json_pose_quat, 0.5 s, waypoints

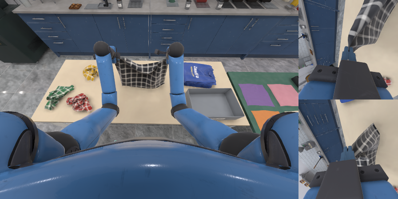R 680 -132 359, 64 -1 -77, -77 1 -64, 2. L 686 230 360, 64 -1 -77, -77 1 -64, 3. Base. Head 0 62. Camera 95 0 850, 47 0 -88, 0 -100 0
{"right": {"position": [0.680, -0.132, 0.359], "rotation": [0.239, -0.658, 0.670, -0.244], "gripper": 0.002}, "left": {"position": [0.686, 0.230, 0.360], "rotation": [0.239, -0.659, 0.670, -0.245], "gripper": 0.003}, "base": [0.000, 0.000, 0.000], "head": [0.002, 1.083]}

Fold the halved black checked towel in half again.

{"right": {"gripper": 0.004}, "left": {"gripper": 0.004}}
